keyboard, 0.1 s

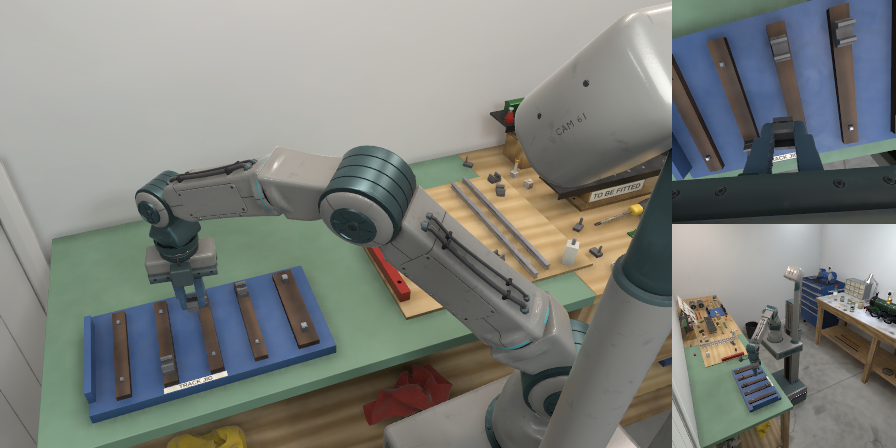R -264 724 683, 1 100 0, 98 -1 19, 20. Camera 846, -1 63 78, 100 1 0

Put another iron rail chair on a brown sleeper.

> a17 f1 s16 q1 x20
